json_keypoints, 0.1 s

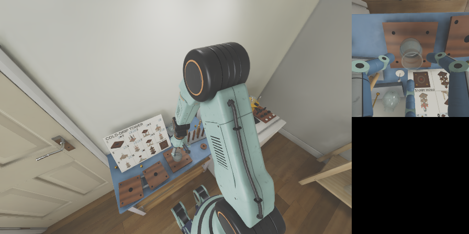R 345 -39 128, 2 4 -100, 53 85 4, 69, tips 0 -42 146, 37 21 147, -37 21 146. Base. Camera 44 167 811, 58 -37 -73, -54 -84 0
{"arm": {"points": [342.9, -44.0, 248.3, 321.3, -77.1, 126.6, 368.5, -1.8, 130.2], "thumb": [0.0, -42.1, 146.1], "index": [37.1, 21.3, 146.9], "middle": [-36.8, 21.4, 146.4]}, "base": [0.0, 0.0, 0.000]}

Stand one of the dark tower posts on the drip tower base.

{"arm": {"points": [343.8, -45.7, 253.2, 323.3, -76.9, 131.7, 367.6, -6.2, 134.8], "thumb": [0.0, -36.7, 146.1], "index": [31.4, 18.2, 146.4], "middle": [-31.9, 18.4, 146.4]}, "base": [-0.1, 0.2, 0.000]}
